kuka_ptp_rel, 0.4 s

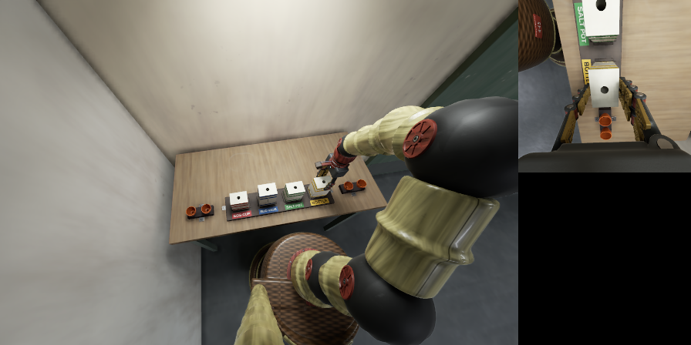R joints 15 -4 38 112 0 34 62, 430 -104 972, 0 0 -100, 98 22 0, 57. Torso joints 249. Camera 41 194 1723, 49 2 -87, 5 -100 0

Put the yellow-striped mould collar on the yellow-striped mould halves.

PTP_REL {A1 -0.12, A2 0.06, A3 -0.02, A4 -0.05, A5 -0.22, A6 0.08, A7 0.31}
GRIP(70.6)
